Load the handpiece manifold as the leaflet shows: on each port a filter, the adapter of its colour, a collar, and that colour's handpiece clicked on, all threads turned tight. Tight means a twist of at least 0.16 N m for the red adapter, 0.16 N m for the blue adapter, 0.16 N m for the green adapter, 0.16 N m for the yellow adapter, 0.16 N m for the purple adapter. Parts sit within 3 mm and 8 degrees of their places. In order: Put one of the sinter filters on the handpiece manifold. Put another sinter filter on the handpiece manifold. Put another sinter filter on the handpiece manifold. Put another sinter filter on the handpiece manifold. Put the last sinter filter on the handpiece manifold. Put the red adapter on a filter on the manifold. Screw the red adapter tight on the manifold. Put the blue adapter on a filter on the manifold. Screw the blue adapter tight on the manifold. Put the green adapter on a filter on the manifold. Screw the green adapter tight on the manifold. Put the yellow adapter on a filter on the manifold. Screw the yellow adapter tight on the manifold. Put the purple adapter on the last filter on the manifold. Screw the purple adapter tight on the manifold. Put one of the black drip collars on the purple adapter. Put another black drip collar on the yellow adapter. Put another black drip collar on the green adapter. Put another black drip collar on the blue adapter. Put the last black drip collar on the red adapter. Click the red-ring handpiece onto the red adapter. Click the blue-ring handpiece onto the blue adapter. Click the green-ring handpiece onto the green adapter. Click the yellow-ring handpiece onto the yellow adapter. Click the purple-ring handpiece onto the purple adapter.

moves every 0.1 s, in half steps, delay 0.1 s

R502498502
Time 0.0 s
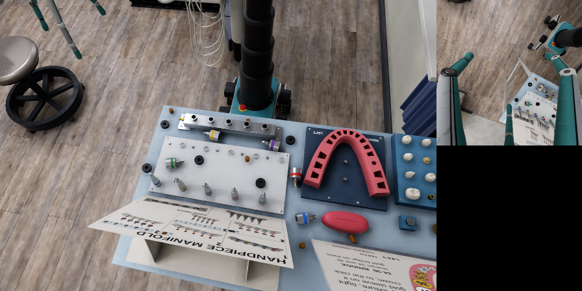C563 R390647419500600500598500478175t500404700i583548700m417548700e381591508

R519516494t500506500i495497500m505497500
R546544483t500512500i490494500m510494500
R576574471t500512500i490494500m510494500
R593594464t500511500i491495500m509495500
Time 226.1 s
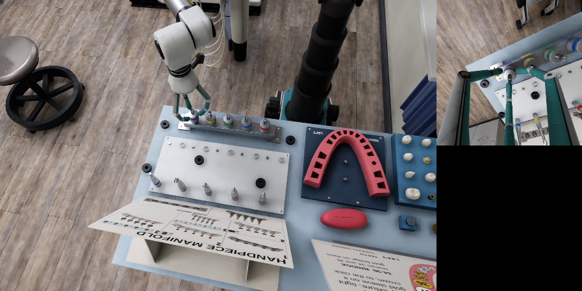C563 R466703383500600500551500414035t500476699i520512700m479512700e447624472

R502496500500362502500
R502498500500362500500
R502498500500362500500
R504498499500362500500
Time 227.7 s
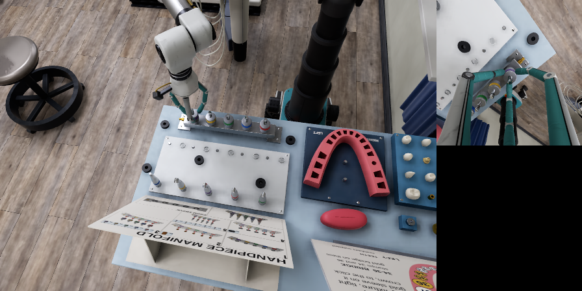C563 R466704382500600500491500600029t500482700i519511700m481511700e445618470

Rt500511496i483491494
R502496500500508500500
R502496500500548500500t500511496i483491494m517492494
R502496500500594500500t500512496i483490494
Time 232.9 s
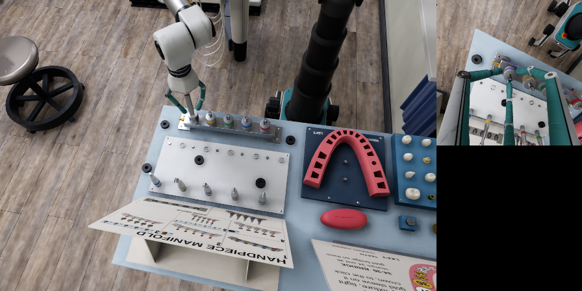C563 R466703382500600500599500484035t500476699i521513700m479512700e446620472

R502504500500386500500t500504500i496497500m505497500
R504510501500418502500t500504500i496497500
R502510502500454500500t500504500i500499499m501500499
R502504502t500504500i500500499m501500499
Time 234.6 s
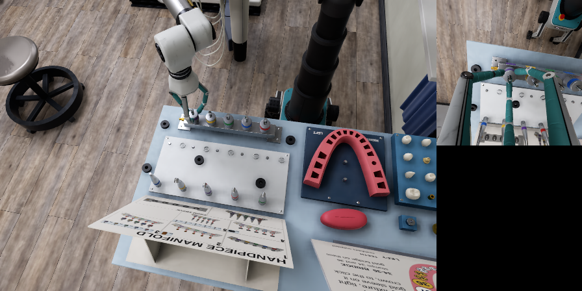C563 R466705382500600500578500438025t500482698i517510699m483510699e447623472

R504498501500642500500
R504498501500642500500
R504498501500642500500
R504498501500642500500
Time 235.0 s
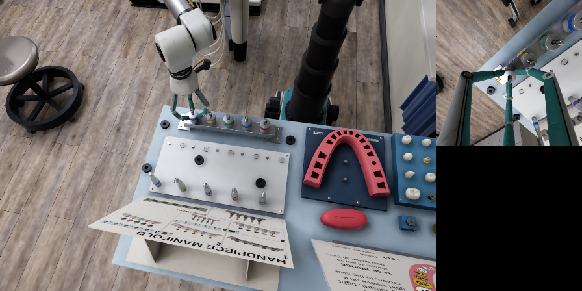C563 R466705383500600500514500401026t500482698i517510699m483510699e448626472

R504498501500640500500
R504498501500640500500i484494495
R504498499500642500500t500511497i483493494m516491495e519542504
R502498500500642500500t500510497i484494495m515491495
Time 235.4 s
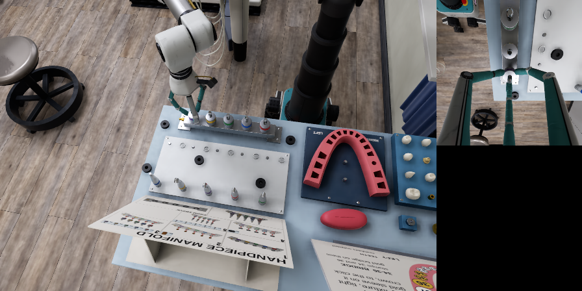C563 R467705383500600500426500433026t500482698i517510699m483510699e450631473

R502498500500642500500
R502498500500642502500i483493494m516491494
R502498500500642502500i485493495m515492495
R502498500500642500500
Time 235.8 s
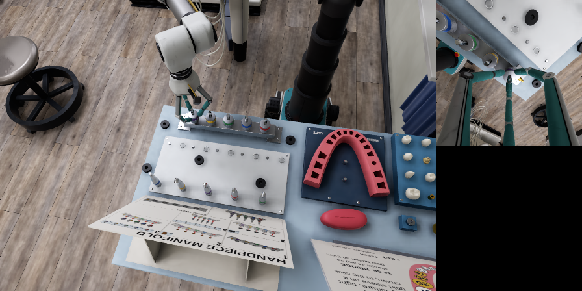C563 R467705382500600500401500513026t500482698i517510699m482510699e455640473

R502498500500634500500t500508498i488495496m512493496
R502498502500600500500t500503499i496498499m504497499
R502496502500558502500t500499500i500501500m499500500
R502494502500512502500t500498500i501501500
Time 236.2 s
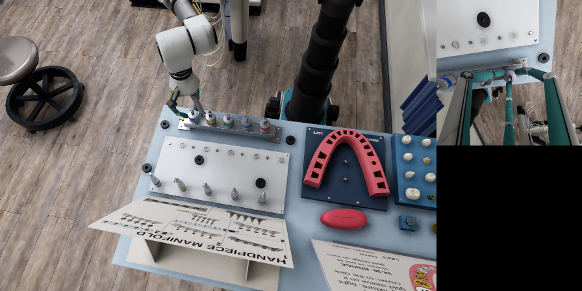C563 R467705382501600500440500580026t500482699i518510699m482510699e461650472

R502490502500474502500t500498500i501501500m498501500
R502486502500430500500t500498500i501501500m498501500
R502486502500392500500
R504490501500370500500t500499500i501501500
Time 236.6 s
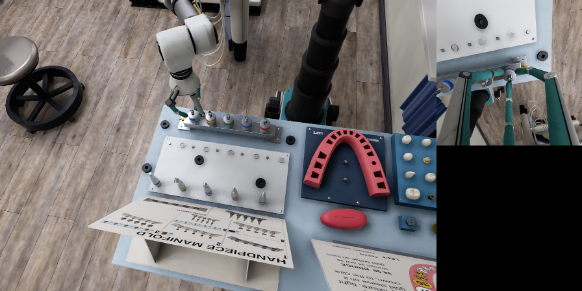C563 R466704382500600500434500575031t500479699i519511699m480511699e460649472

R503494504500362500500t500498500
R503496504500362500500t500498501m500501500
R503496504500360500500i501500500
R503498504500360500500
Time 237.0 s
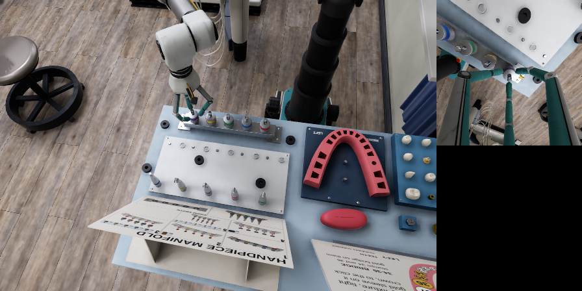C563 R467703382499600500400499503034t500477699i520512699m479512700e454639472

R502496502500360498500
R502496502500360500500
R500496502500360500500
R500498502500360500500
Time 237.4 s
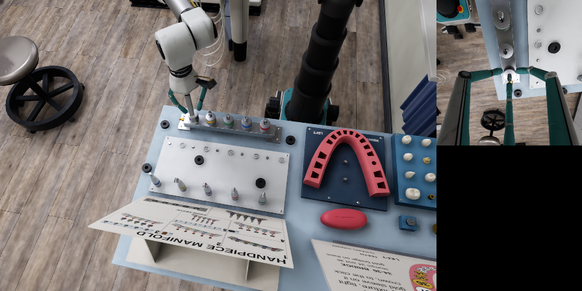C563 R467703382500600500432500426035t500476700i521512699m479512700e450631473

R500498502500360500500
R500498502500360500500
R502498502500364500500t500503500i498499500m502498500
R500504502500388500500t500505500i496498500m504497500
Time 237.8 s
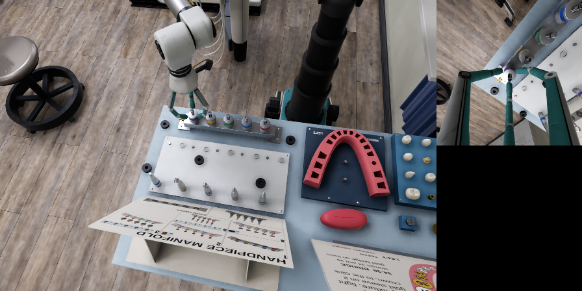C563 R466703383500600500511500401035t500476700i521512699m479512700e448625473

R502512502500420500500t500505500m504497500
R502512502500454500500t500505500i496498500m504498500
Rt500501500i499499500m501500500
Rt500506498i492495497m509495497
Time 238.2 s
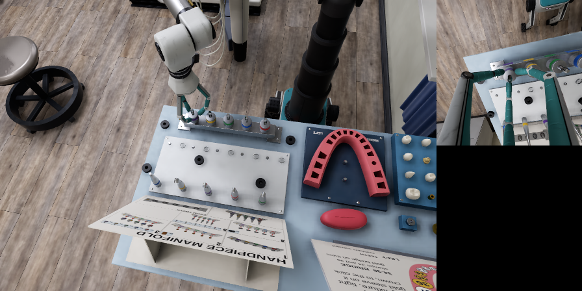C563 R466704383500600500562500422028t500481700i518511700m481510700e447624472

Rt500512496i484490494m517491494
Rt500517494i479487491m523488491
R502498502500508502500t500519493i475485490m526486489
R502498502500546500500t500525490i468480485m534482484
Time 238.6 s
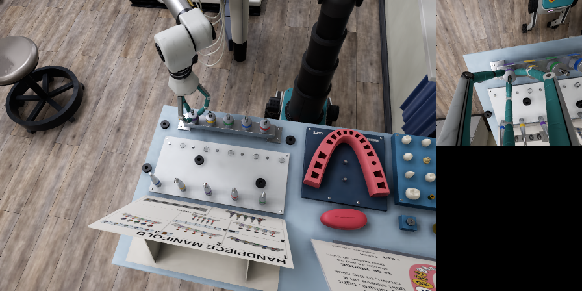C563 R466705383500600500564500423025t500483699i517511699m482509699e447624472

R504498501500592500500t500525490i467479484m535481484
R504498501500624500500i466480484
R506498501500634500500t500522492i469484487m529481487
R506498501500636500500t500517494i474488490m522484490
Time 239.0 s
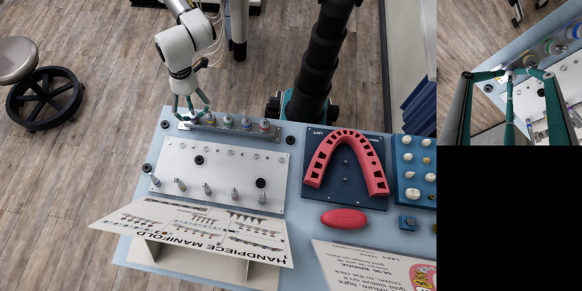C563 R466705383500600500515500401024t500483698i518509699m484511699e448626472

R506498501500636500500t500520493i471486488m526482488
R504498499500636500500t500523491i468484486m530481486
R504498499500632500500t500524491i467483485m532480485
R504498499500606500500t500526490i465482484m533480484
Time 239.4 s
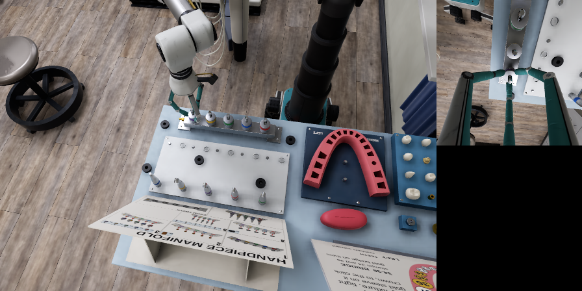C563 R467705383500600500437500422024t500483698i517510699m484510699e450630473

R502498500500576500500t500525490
R502498500500556500500
R502498500500548500500
R502498500500546500500
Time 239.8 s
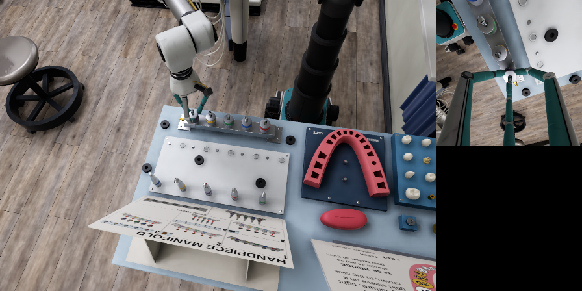C563 R467705383500600500408500460024t500483698i517510699m483510699e452635473

R502498500500544500500
R502498500500544500500
R502498500500544502500
R502498500500546502500
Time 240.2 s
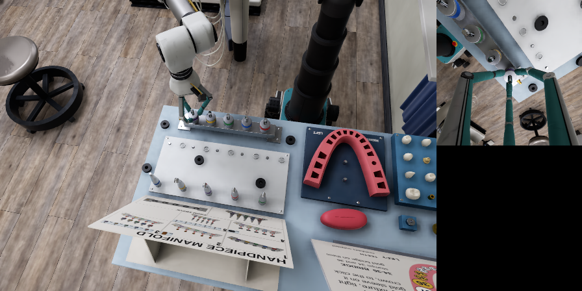C563 R467705382500600500401500487024t500483698i517510699m483510699e453637473

R502498502500546500500
R502498502498546500500
R502498502498544500500
R502498500500544500500
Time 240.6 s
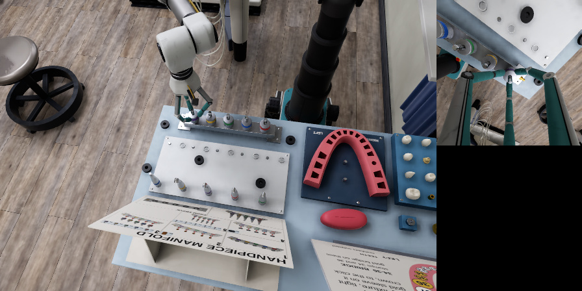C563 R467705382500600500401500515024t500483698i517510699m484510699e455640473

R502498500500546500500
R502498500500546500500t500525491i464484484m532478484
R500496500500546500500
R500498500500546500500i463486484m531476484
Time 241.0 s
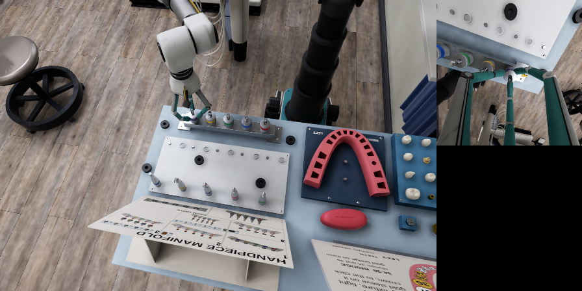C563 R467705382500600500409500541024t500483698i518508699m485512699e457643473

R500498500500544500500
R500498500500536500500i462488484m529474484
R500498500500526500500
R502498502500500500500i460490484m528472484
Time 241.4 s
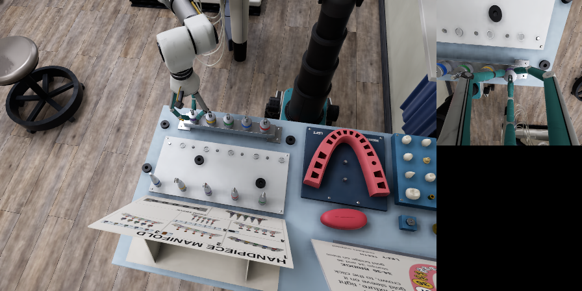C563 R467705382500600500420500560024t500483698i519507699m486512699e459646473

hold
hold
hold
Ri460490484m528472484
